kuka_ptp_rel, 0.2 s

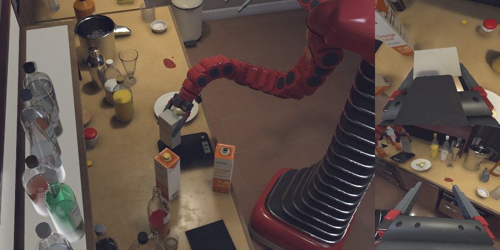R joints 78 18 -33 11 33 -37 104, 647 -195 277, 30 84 -46, 94 -33 1, 80. L joints 37 9 -25 25 -75 -28 24, 551 511 150, 18 68 -71, 97 -25 0, 74. Torso joints 819. Camera -144 1464 1522, 35 -56 -75, -85 -53 0

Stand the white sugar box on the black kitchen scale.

R: PTP_REL {A1 -0.01, A2 -0.01, A3 0.06, A4 -0.06, A5 -0.02, A6 0.05, A7 -0.22}
L: PTP_REL {A1 -1.40, A2 -1.16, A3 0.22, A4 0.81, A5 -2.50, A6 0.09, A7 3.16}
L: GRIP(70.6)
SET_torso({t1 1.4})
